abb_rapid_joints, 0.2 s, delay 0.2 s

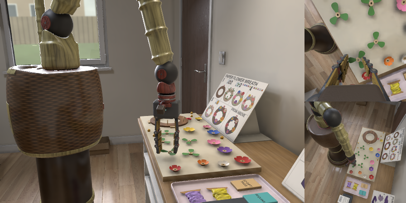R joints 51 36 38 91 0 14 -102, 355 -394 68, 0 0 -100, 79 -62 0, 48. Torso joints 406. Base. Camera -34 -1180 445, 38 90 -22, 92 -39 -2
MoveAbsJ [50.6,36.3,38.3,90.5,0.0,14.4,-102.4], vmax, fine, tool0;
g_MoveTo 47.8;
Set_torso [406.3];
Set_base [0.0,0.0,0.0];

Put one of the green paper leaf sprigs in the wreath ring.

MoveAbsJ [42.9,31.4,38.4,94.4,-0.3,15.4,-92.1], vmax, fine, tool0;
g_MoveTo 47.5;
Set_base [-0.1,-0.2,0.0];
